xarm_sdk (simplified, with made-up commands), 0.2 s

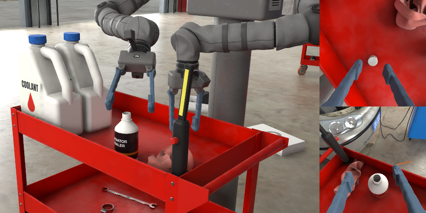R 663 57 846, 66 39 -64, 52 -86 0, 94. L 479 107 748, 0 0 -100, 80 -61 0, 50. Camera 1392 692 1147, -77 -57 -30, -60 80 3
right.set_servo_cartesian([663.1, 57.3, 845.5, 179.8, -50.0, 31.2])
right.set_gripper_position(644)
left.set_servo_cartesian([478.5, 107.0, 747.7, -179.9, 0.1, 52.8])
left.set_gripper_position(346)

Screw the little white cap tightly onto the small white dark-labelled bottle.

right.set_servo_cartesian([663.6, 56.4, 844.5, 179.9, -49.9, 31.1])
left.set_servo_cartesian([478.4, 106.9, 747.9, -180.0, 0.1, 52.8])
